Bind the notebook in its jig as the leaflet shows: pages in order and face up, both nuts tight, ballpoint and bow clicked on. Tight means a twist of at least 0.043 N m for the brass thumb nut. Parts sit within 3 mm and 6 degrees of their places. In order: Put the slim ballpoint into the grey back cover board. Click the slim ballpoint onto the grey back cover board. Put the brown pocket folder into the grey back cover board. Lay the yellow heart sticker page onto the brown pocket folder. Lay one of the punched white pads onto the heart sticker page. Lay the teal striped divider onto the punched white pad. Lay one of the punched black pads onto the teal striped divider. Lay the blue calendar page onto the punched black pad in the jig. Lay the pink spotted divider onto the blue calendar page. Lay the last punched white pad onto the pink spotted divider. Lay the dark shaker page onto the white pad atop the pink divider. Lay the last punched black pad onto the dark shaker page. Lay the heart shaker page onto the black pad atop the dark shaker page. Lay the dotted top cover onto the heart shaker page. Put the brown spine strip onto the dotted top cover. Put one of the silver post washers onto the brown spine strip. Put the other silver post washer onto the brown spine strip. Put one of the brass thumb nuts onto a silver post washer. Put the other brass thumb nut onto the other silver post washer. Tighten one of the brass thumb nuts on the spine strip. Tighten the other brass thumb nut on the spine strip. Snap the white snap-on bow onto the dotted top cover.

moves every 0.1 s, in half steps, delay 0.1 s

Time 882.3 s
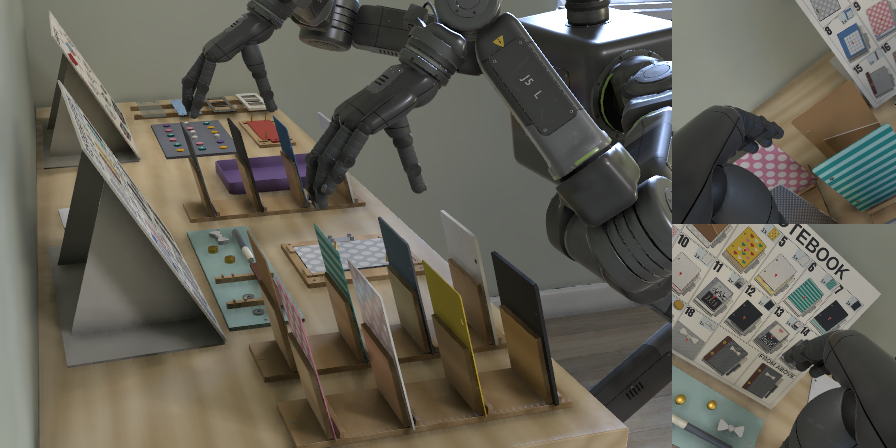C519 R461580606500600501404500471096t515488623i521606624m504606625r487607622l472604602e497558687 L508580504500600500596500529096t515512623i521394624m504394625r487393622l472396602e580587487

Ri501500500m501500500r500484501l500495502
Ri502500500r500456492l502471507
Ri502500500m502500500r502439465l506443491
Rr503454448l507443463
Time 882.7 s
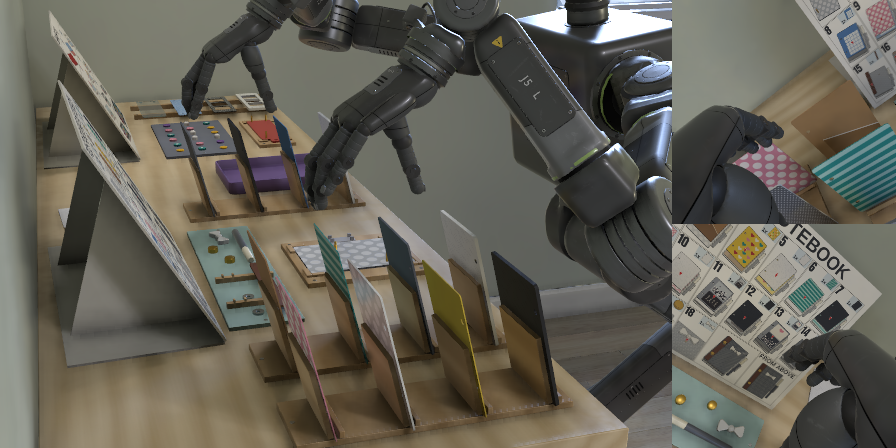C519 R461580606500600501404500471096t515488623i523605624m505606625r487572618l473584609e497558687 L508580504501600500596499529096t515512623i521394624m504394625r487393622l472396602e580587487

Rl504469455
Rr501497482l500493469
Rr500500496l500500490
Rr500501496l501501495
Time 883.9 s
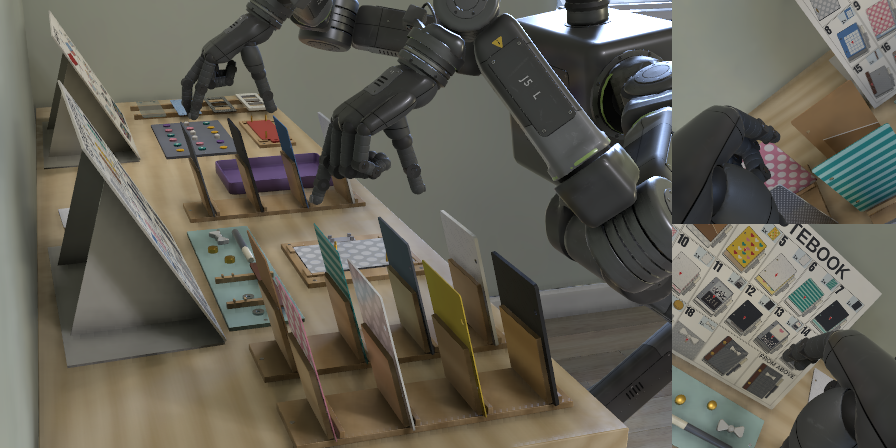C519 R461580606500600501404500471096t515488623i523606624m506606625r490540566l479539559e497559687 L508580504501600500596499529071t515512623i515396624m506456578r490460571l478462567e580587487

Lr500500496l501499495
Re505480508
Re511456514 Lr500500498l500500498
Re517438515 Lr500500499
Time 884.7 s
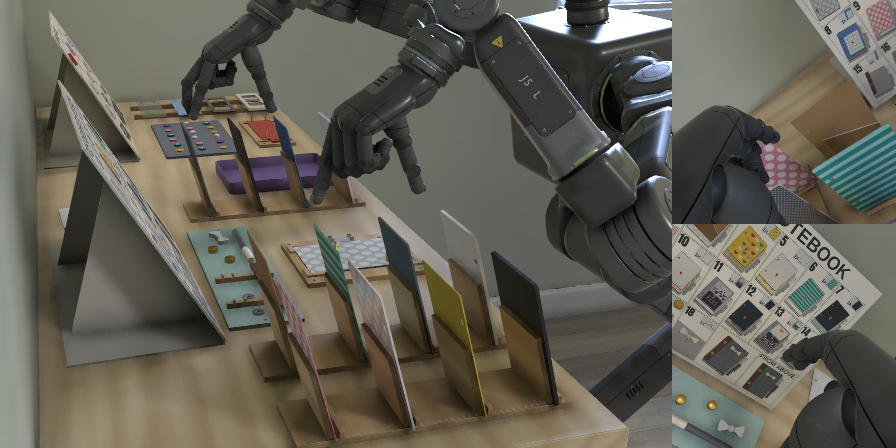C519 R461580606500600501404500471096t515488623i523606624m506606625r490540566l479539559e502541690 L508580504501600500596499529071t515512623i515396624m506456574r490460566l478462559e580587487

Re531434499
Re533432493
Re536434489
Re536436482
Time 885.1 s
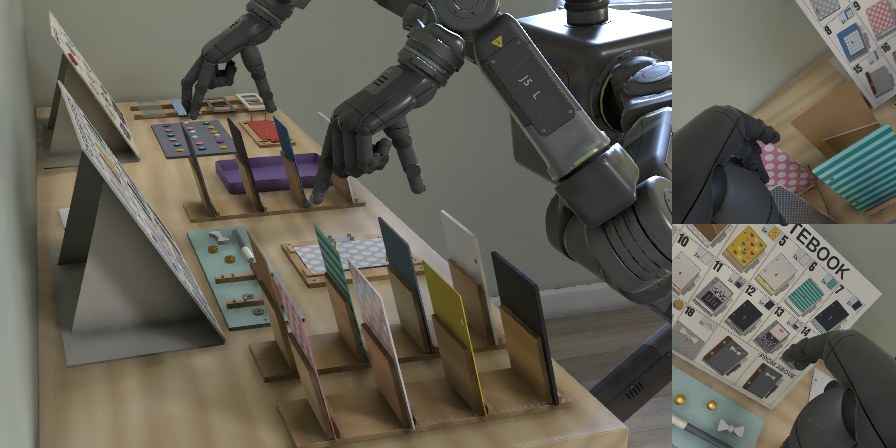C519 R461580606500600501404501471096t515488623i523606624m506606625r490540566l479539559e509528689 L508580504501600500596499529071t515512623i515396624m506456574r490460566l478461559e580587487

Re539436480
Re542438476
Re544440469
Re533458477
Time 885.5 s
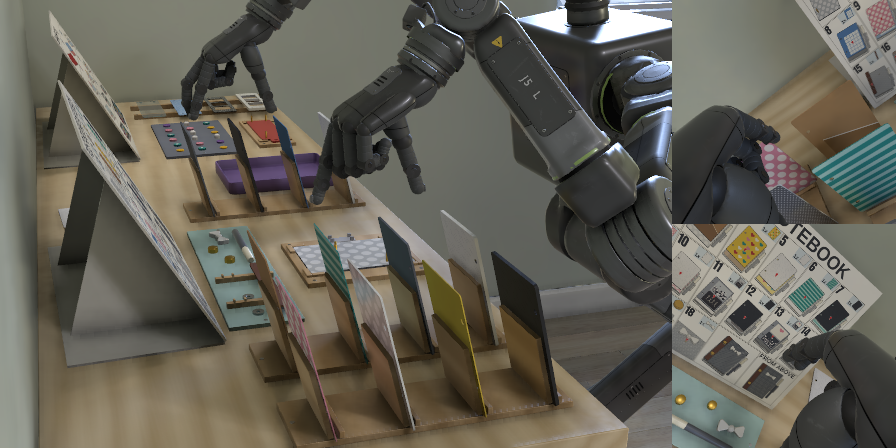C519 R461580606500600501404501471096t515488623i523606624m506606625r490540566l479539559e517516684 L508580504501600500596499529071t515512623i515396624m506456574r490460566l478461559e580587487

hold
hold
hold
hold
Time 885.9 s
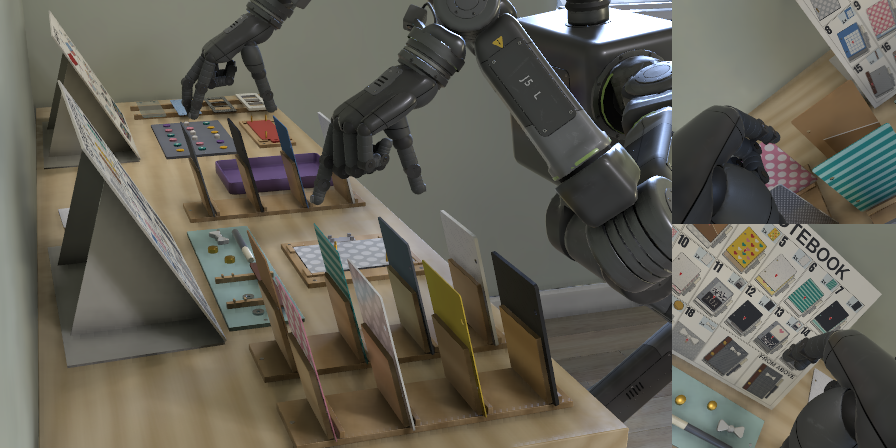C519 R461580606500600501404500472096t515488623i523606624m506606625r490540566l479539559e519513683 L508580504501600500596499529071t515512623i515396624m506456574r490460566l478461559e580587487

hold
Le507492496
L502496503e520474487
Le535458480
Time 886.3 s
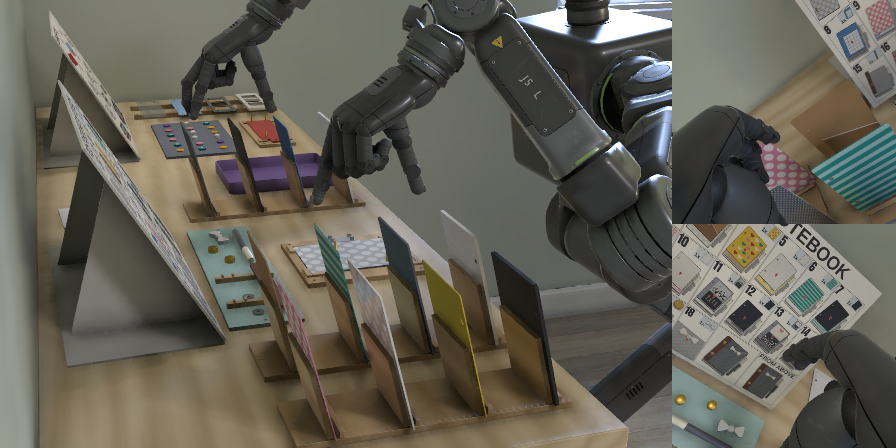C519 R461580606500600501404501472096t515488623i523606624m506606625r490540566l479539559e519513683 L508580504501600500596499529071t515512623i515396624m506456574r490460566l478461559e582585486

R502496503 Le542450480
Le541452483
L501496502501500502500e535456487
Le531458490
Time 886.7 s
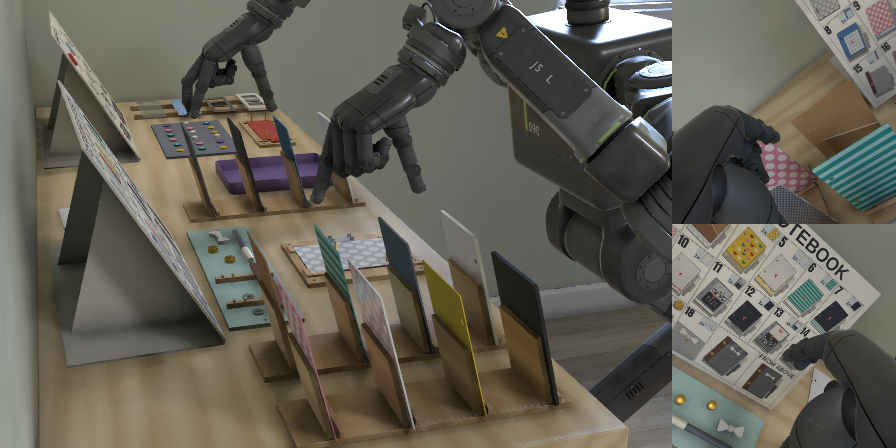C519 R461580606500600501404500471096t515488623i523606624m506606625r490540566l479539559e519513683 L508580504501600500596499529071t515512623i515396624m506456574r490460566l478461559e589576483

Le532458491
Le527458494
Le524460497
L502498503e522464498
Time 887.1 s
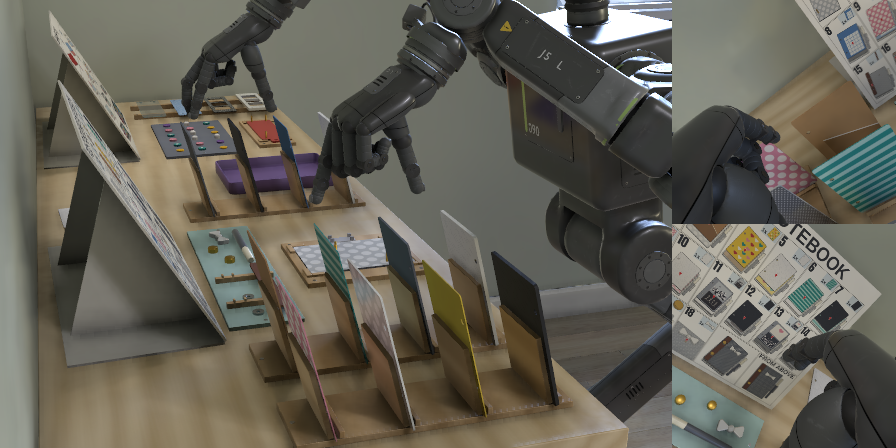C519 R461580606500600501404500472096t515488623i523606624m506606625r490540566l479539559e519513683 L507580504500600500596500529071t515512623i515396624m506456574r490460566l478461559e594568482

Le521466499
Le519466500
Le519464500
Re501500497 Le515468502
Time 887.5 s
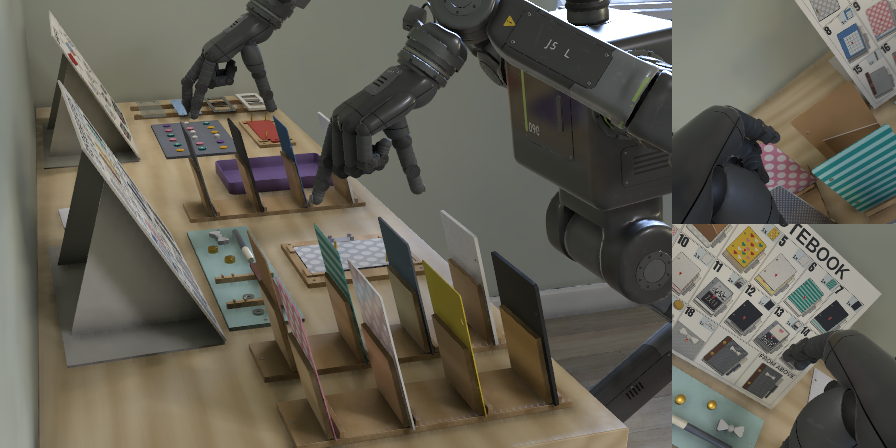C519 R461580606500600501404501472096t515488623i523606624m506606625r490540566l479539559e519513683 L507580504500600500596500529071t515512623i515396624m506456574r490460566l478461559e598561482

hold
hold
hold
hold
R509498525491502494500t500503501i500494501m500497500e492520543 L493504523t500497501i500503501
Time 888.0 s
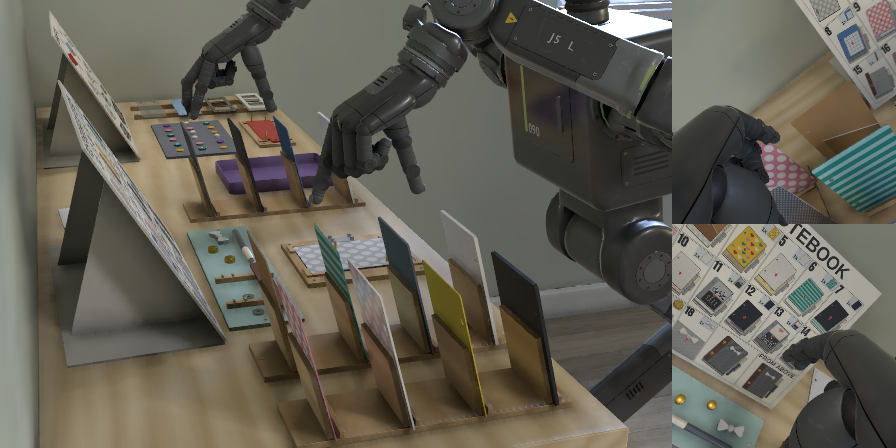C519 R461580606500600501404501472096t515488623i523606624m506606625r490540566l479539559e519513683 L507580504500600500596500529071t515512623i515396624m506456574r490460566l478461559e599558482

R520500554481504486500t500509501i500488501m500491500e486546590 L482514550t500491501i500509501
R532502596471508476500t500512501i500486501m500488500e489582647 L464524589t500489501i500512501
R541500623462510470500t500512500i501488500m500488500e512600671 L453532616t500489500
R547500641456512464500t500511500i501489500m500488500 L448536630t500491497i500504498
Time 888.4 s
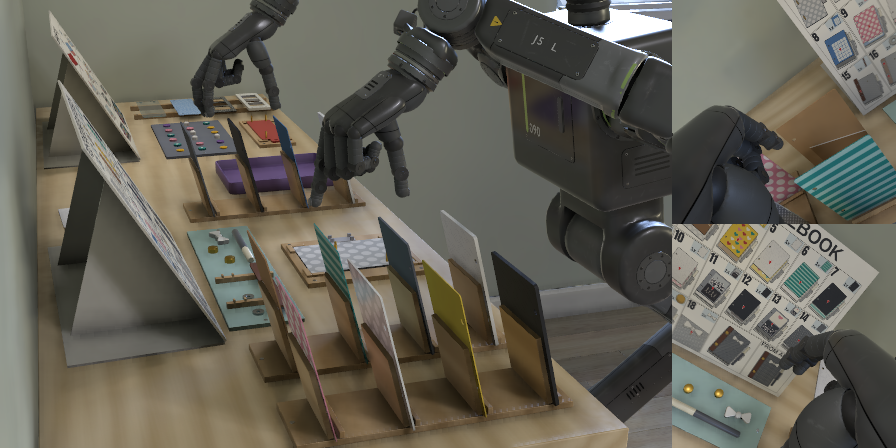C519 R465580617511599487404507475081t515498624i523592626m506596625r490540566l479539559e518526707 L503584515500600500596500529055t515502624i515408627m506456574r490460566l478461559e589556484

R553502642455514462500t500512500i500489500m500488500 L448542630t500489491i500506490e396482538
R555502638456512461500t500514500i500489500m500488500 L448542630t500487483i500510484
R554504629459510465500t500512500i500488500m500488500e580628615 L448542630i501510484
R542504603467508471500t500510500i500488500m500488500 L446542632t501490491i501510491
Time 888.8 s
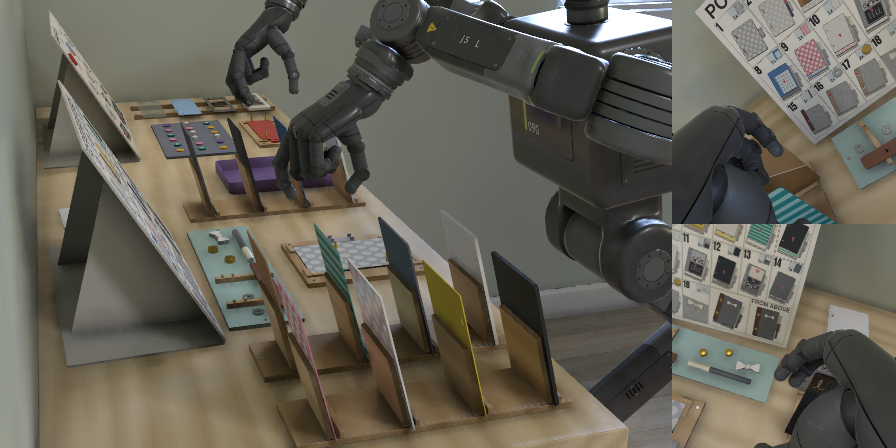C519 R476580643531585457405523479050t515514624i524577626m506580625r490540566l479539559e533549736 L492592541500600500596500529033t516486612i515420613m506456574r490460566l478461559e568554493

R528504574477506479500t500509500i500494500m500489500 L444542628t501490497i501510497e390502577
R516498537488502489500t500508500i500496500m500495500 L446540627501502502500t501489499i501510499e397502587
Rt500503500m500496500 L448542626t501492500i501505500e405504594
R506496498499500498500t500499500m500499500 L449540628t500496500e409512606
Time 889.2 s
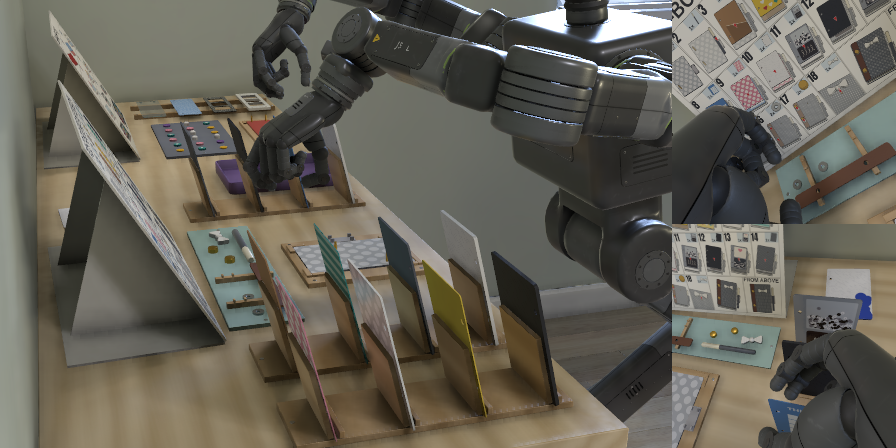C519 R481581656538574444408531478029t515525624i524568626m506569625r490540566l479539559e540559742 L481600566501600500596499528016t517475606i517432608m506456574r490460566l478461559e547554509

Rt500506499i499496499m500495499r500500499l500500499 L449540628t500502499i501505498m500500499r500499499l501500499e417516612
R502498499t500502500i500500499m500499500r499500500l500499500 L449542628t500505500i500502500m500500501r500499500l501500500e426522618
Ri500501500r499500500 L449544620t501499500i500502500m500500501e438528618
Rm500502500r500500501l500500501 L455558597t501493498i501506498m500500499r500500499l500500499e455536597
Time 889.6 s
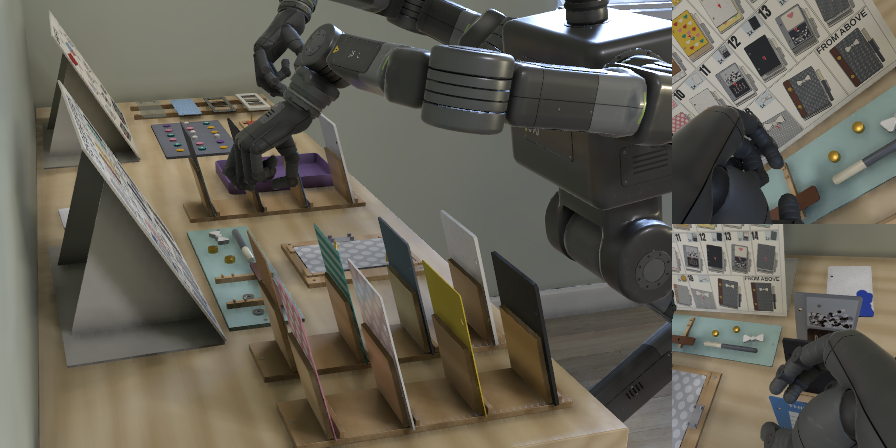C519 R481581656539573444408532478024t515527624i524566625m506566625r490540566l479539559e540559742 L470609591501600500596499528015t517475606i518435607m506456574r490460566l479461559e533558532

L463570569t500499500i500500501m501500500r500501500l500501500e469542577
L474572533t500498500i500502500m501500500
Rr500500499 L484560508t500501501i499497501m500500501r500500501l500500501
L492534495
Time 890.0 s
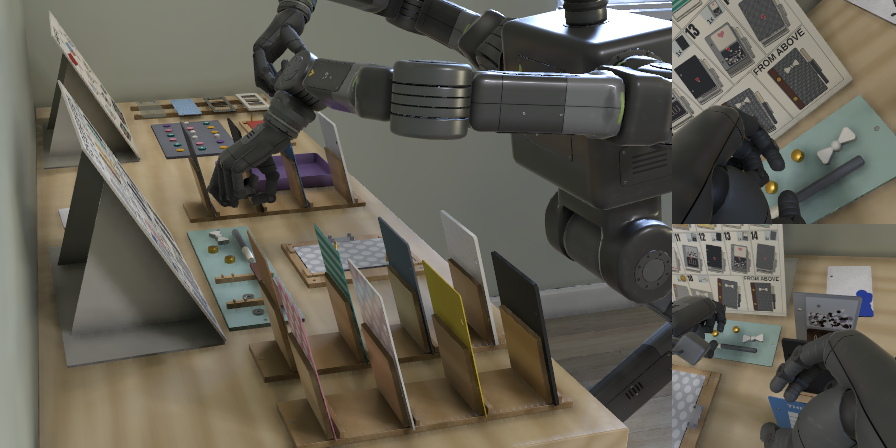C519 R481581656539573444408532478026t515526624i524567625m506567625r490540567l479539560e539559742 L463622604501600500596499528009t518471606i518437607m507456574r490460566l479461559e528566543

L500512496
hold
L503498498
hold
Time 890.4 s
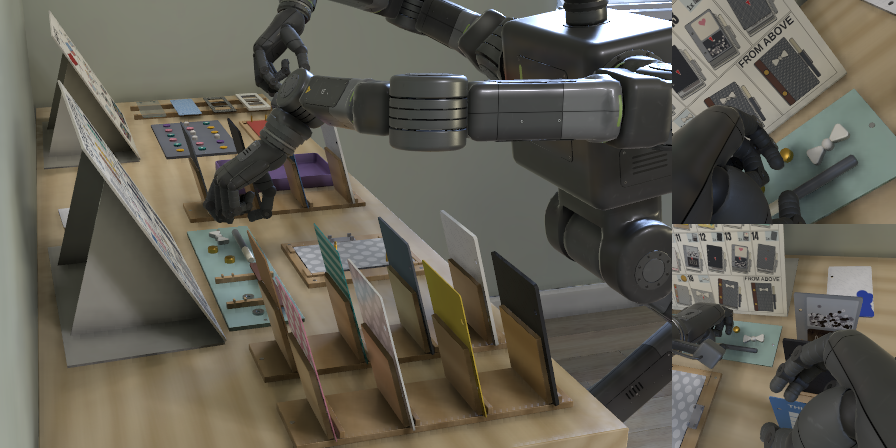C519 R481581656539573444408532478026t515526624i524567625m506567625r490540566l479539560e539559742 L463626604500600500596500528011t518471606i517435608m506456574r490460566l479461560e528567542

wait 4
R503496498 L503496498
R505494497
L503494498
hold
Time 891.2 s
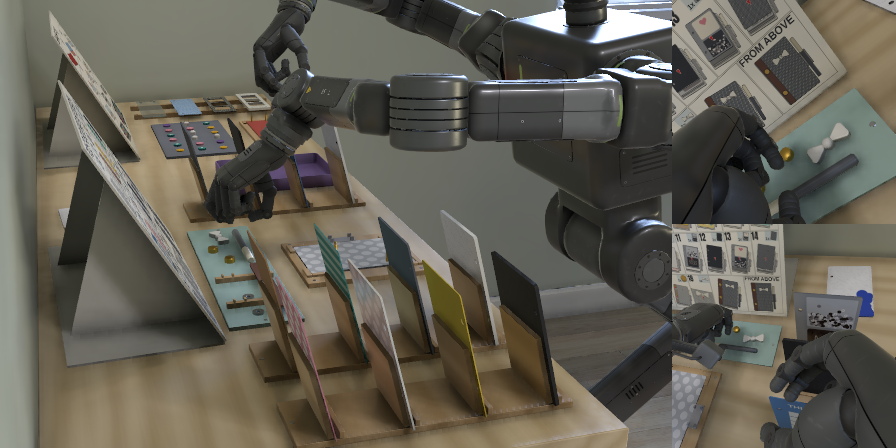C519 R481580655539573444408532478026t515526624i524567625m506567625r490540566l479539560e539559742 L463625603500600500596500528011t518471606i517435608m506456574r490460566l479461560e528567542

hold
L502498499
L502502499
L502518499
L501538497
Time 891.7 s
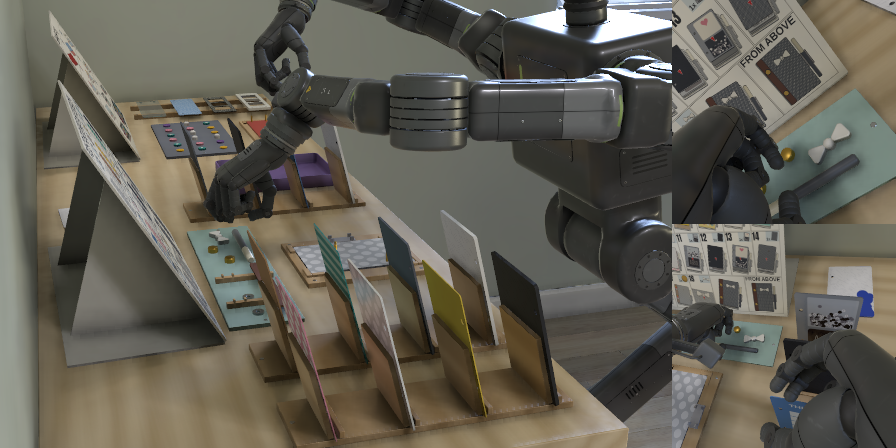C519 R481580655539573444408532478026t515526624i524567625m506567625r490540566l479539560e539559742 L463626603500600500596500528011t518471606i517435608m506456574r490460566l479461560e528568542

L501550497500502500500
R502498499 L501546497e499522506
L503530498
L503510498
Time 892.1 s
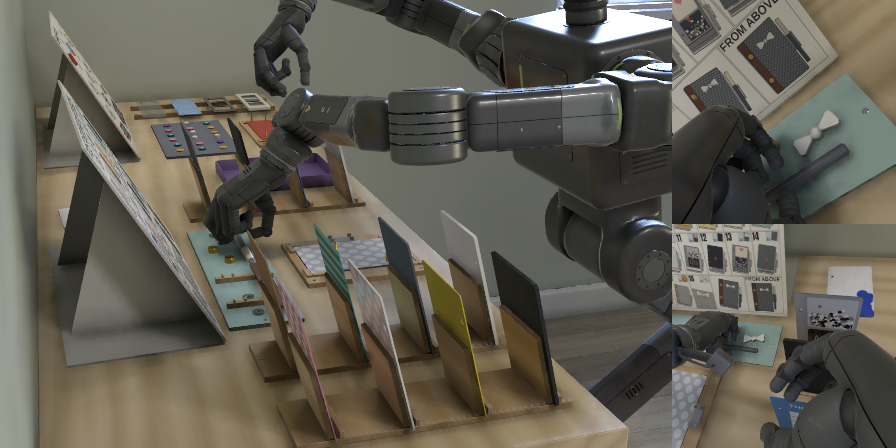C519 R481580655539573444408532478026t515526624i524567625m506567625r490540566l479539560e539559742 L463635603500600500596500527011t518471606i517435608m506456574r490460566l479461560e528572543

hold
hold
hold
Lt500495500i501505500
hold
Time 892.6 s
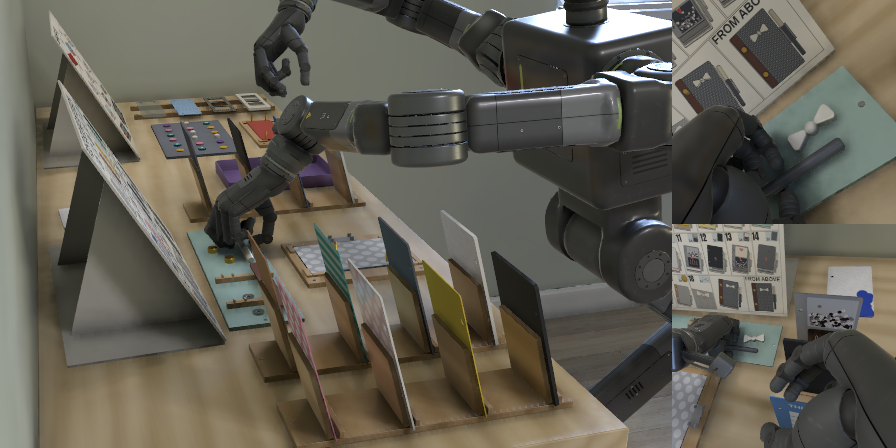C519 R481580656539573444408532478026t515526624i524567625m506567625r490540566l479539560e539559742 L463636603500600500596500527010t518471606i518435607m506456574r490460566l479461560e528572543

Li501505500
Lt500498500i500505500
Li500505500
L502498499t500498500i500505500
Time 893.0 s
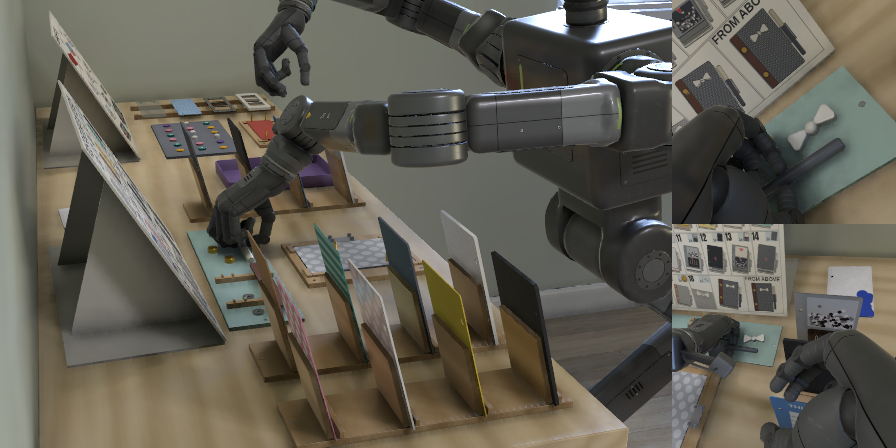C519 R481580656539573444408532478026t515526624i524567625m506567625r490540566l479539560e539559742 L463636603500600500596500527002t518466606i518442608m506456574r490460566l479461560e528572543

Lt500501499i500501499
Lt501497498i501503498m500500498r500500498l500500499
Lt501493496i502506496m500500497r500500497l500500497
Lt501492496i502507496m500500497l501500497
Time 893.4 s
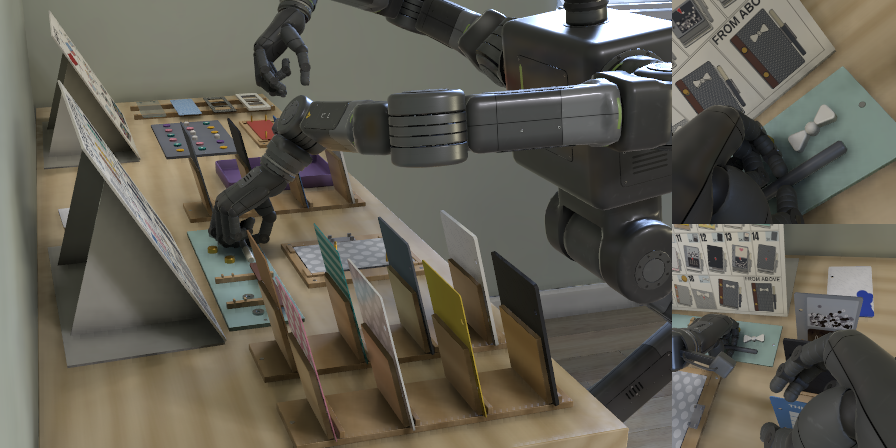C519 R481580656539573444408532478026t515526624i524567625m506567625r490540566l479539560e539559742 L463636603500600500596500527001t518466606i519444607m506456573r490460565l479461559e528572543

L502486499500502500500t500492496i501508496m500500497r500500497
L502464499500506500500i500509496m500500497r500500497l501499498
L511444498500518500500m500500497l500500498
L527438502501536502500t501492497i502509495m500500497r500500497l500500498
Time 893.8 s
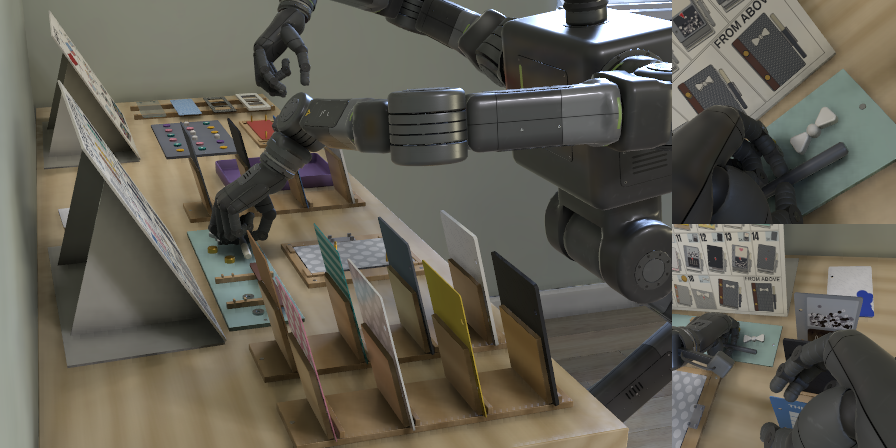C519 R481580656539573444408532478026t515526624i524567625m506567625r490540566l479539560e539559742 L463632603500600500597500524000t518465605i519445608m507456569r491460562l479460556e529570541

L545448504500554500500m500500497l500500498e519470445
L558468506500562500500m500500497r500500497l500499498e523478440
L564484507500564500500e524490442
L566492507502566499500m500499497r499499498l500499498e526500443
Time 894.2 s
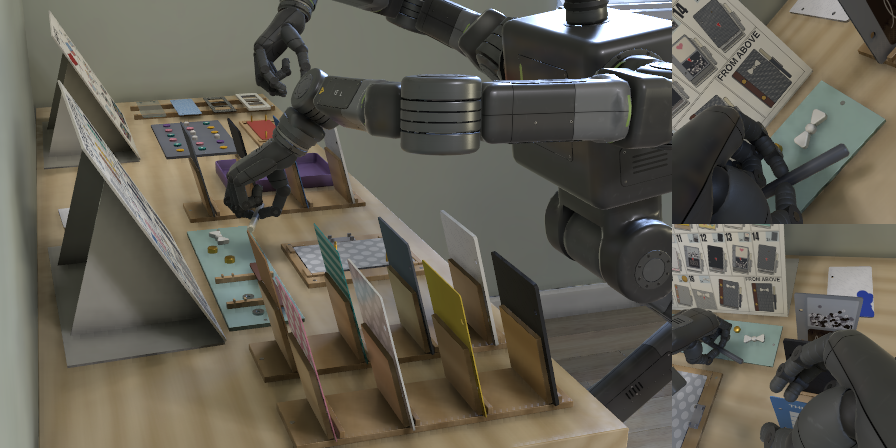C519 R481580655539573444408532478026t515526624i524567625m506567625r490540566l479539560e539559742 L471624604500600500599500489000t518464606i519445608m507456565r491460559l479460553e533565529

L565492509502566499500e524500449
L564494507502566499500
L565496509500566500500r500499499l500499499
L566494507500566500500
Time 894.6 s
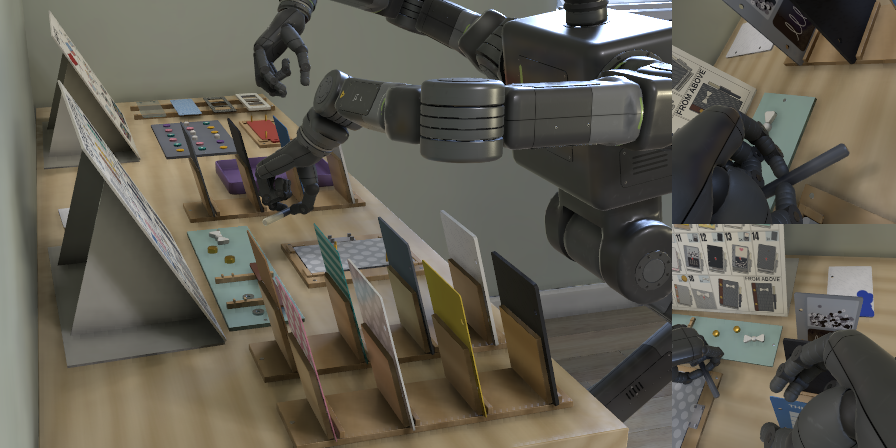C519 R481580655539573444408532478026t515526624i524567625m506567625r490540566l479539560e539559742 L483623606500600500585500448000t518464606i519445608m507455563r490459557l478459552e538566520

L566494507500564500500
L564496507502564499500r500498499
L559504507502562499500
L551518505502558499500e506522491
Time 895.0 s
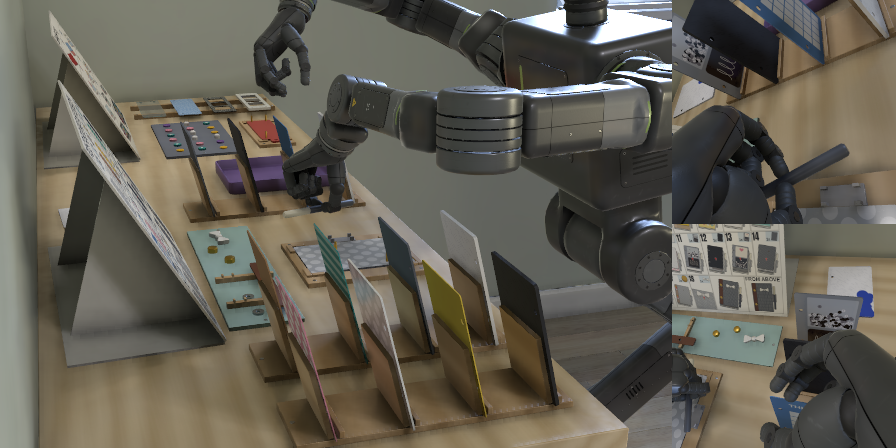C519 R481580656539573444408532478026t515526624i524567625m506567625r490540566l479539560e539559742 L496622607500600500555500416000t518464606i519445608m507455563r490458556l478458551e541568515

L538530504500548500500
L519536500500530500500
L509534499499516498500
L502520499
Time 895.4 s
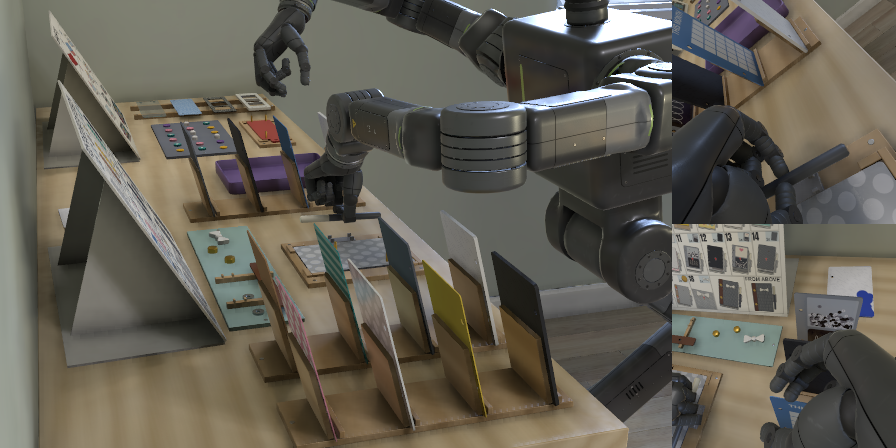C519 R481580656539573444408532478026t515526624i524567625m506567625r490540566l479539560e539559742 L502628608500600500530500405000t518464606i519445608m507455563r490457556l478458551e541573515

L502508499500502500500
hold
hold
hold
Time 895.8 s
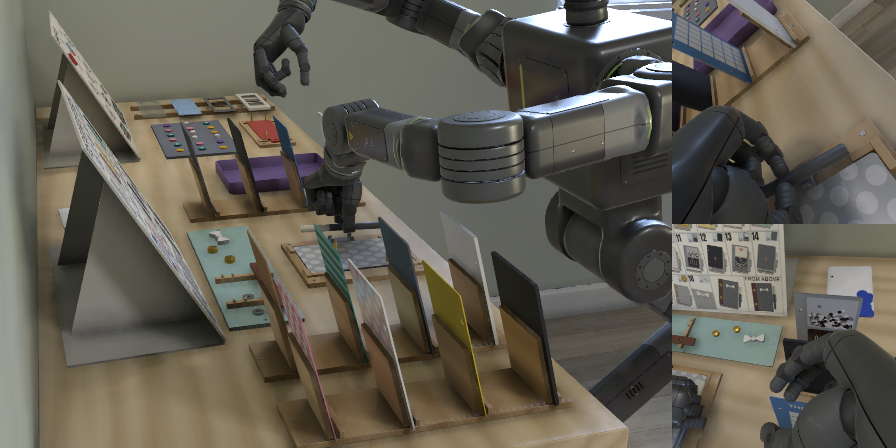C519 R481580656539573444408532478026t515526624i524567625m506567625r490540566l479539560e539559742 L502630608500600500528500404000t518464606i519445608m507455563r490457556l478458551e541574515

L502506499500494500500
L501512502500490500500
L501516502
L501514502
